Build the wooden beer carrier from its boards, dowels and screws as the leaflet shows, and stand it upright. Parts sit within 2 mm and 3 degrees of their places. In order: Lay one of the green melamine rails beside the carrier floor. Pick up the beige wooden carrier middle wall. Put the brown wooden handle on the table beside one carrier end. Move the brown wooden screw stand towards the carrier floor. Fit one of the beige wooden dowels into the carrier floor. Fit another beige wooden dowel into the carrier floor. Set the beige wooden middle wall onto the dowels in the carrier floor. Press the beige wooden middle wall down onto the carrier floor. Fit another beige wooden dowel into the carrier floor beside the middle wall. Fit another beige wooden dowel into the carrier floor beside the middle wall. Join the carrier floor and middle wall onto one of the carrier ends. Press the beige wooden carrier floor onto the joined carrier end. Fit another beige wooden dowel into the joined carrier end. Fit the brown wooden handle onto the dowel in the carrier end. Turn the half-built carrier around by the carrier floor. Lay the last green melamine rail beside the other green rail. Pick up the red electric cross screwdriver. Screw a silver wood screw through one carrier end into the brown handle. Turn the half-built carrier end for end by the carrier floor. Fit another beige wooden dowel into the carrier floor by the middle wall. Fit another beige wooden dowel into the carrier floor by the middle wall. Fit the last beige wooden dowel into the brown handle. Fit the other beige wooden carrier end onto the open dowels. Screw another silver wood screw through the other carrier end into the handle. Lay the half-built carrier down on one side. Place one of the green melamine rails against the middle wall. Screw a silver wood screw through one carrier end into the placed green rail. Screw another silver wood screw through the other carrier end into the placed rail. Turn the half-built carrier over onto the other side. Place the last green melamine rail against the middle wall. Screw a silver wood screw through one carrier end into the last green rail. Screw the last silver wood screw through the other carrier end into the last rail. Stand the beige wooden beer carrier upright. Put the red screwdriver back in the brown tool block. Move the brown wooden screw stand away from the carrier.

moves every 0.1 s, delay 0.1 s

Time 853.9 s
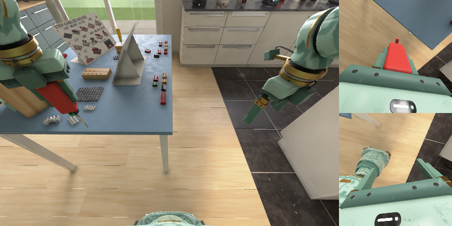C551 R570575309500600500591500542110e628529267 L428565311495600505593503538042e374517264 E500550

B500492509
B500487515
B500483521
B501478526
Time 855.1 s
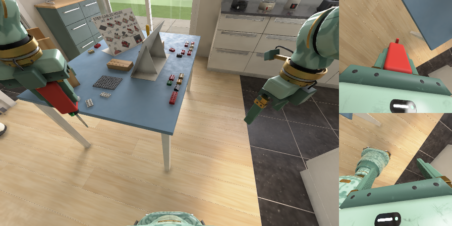C551 R570575309500600500591500542110e627529264 L428565311495600505593503537042e373517267 E500550

B503445564
B504442567
B504441569
B504438572
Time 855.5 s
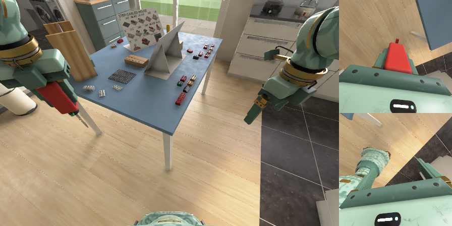C551 R570575309500600500591500542110e627529263 L428565311495600505593503538042e373517267 E500550

B504437574
B504435575
B504435576
B505434577
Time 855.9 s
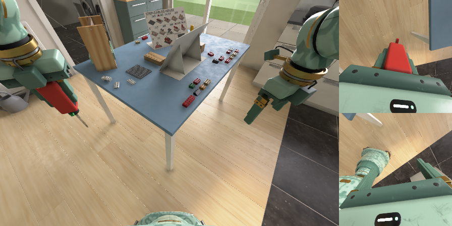C551 R570575309500600500591500542110e626529263 L428565311495600505593503538042e372517268 E500550

B505434577
L501499500499500500500 B505434577
B504434577
B504435575
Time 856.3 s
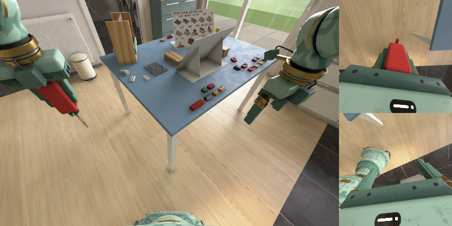C551 R570575309500600500591500542110e626529263 L428565311495600504593503537042e372517268 E500550

B504436574
B504438572
B504439571
B504442568
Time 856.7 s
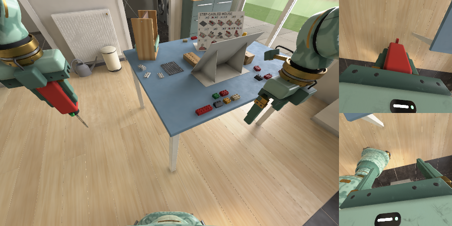C551 R570575309500600500591500542110e628529267 L428565311495600504593503537042e374517264 E500550

B504444565
L499499500 B503446563
B502449559
B502452555
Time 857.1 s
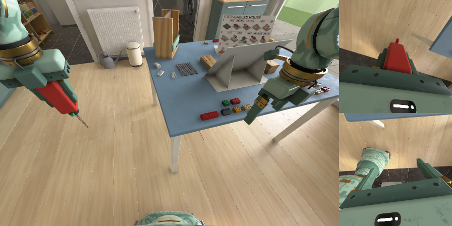C551 R570575309500600500591500542110e628529266 L428565311495600504593503537042e374517264 E500550

B502456551
B502460547
B502464542
B501468538
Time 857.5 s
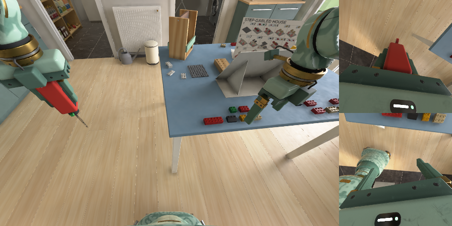C551 R570575309500600500591500542110e627529264 L428565311495600504593503537042e373517266 E500550

B501472533
B501476528
B500480523
B500485517
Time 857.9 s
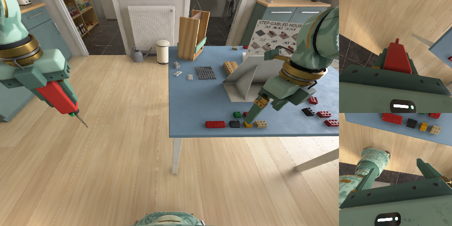C551 R570575309500600500591500542110e628529265 L428565311495600504593503537042e374517265 E500550

B500490511
B500495506
B501498502
B502497499
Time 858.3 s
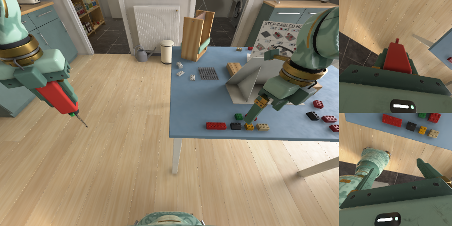C551 R570575309500600500591500542110e628529267 L428565311495600504593503537042e374517264 E500550

B503494496
B505491494
B507488493
B509485492
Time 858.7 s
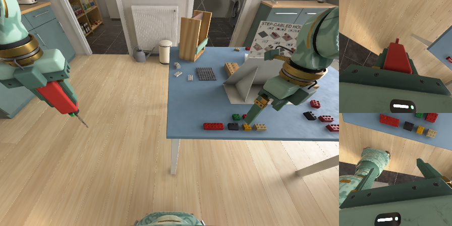C551 R570575309500600500591500542110e628529267 L428565311495600504593503537042e374517264 E500550

B511482490
B512479488
B514476486
B516473484
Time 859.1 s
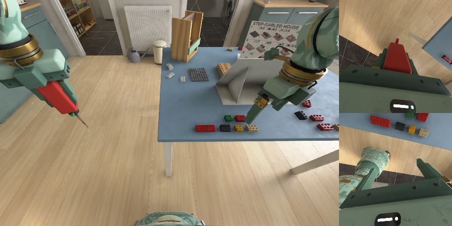C551 R570575309500600500591500542110e627529266 L428565311495600504593503537042e373517263 E500550

B517470483
B518467482
B520465480
B521463479
